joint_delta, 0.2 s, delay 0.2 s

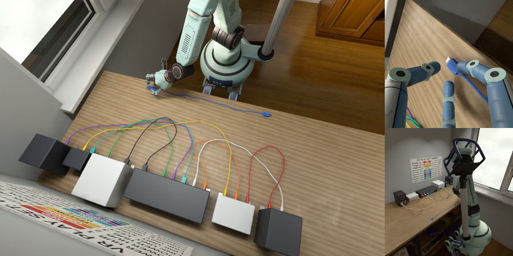R joints 23 6 137 96 -39 143, 280 -306 819, 0 -73 -68, -1 68 -73, 29, tips 0 -23 147, 19 11 146, -20 11 147. Torso joints 97. Base. Camera 796 126 1649, -38 -18 -91, -31 95 -6

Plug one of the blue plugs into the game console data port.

R522536494442514550499t500500500i500500499m500500500
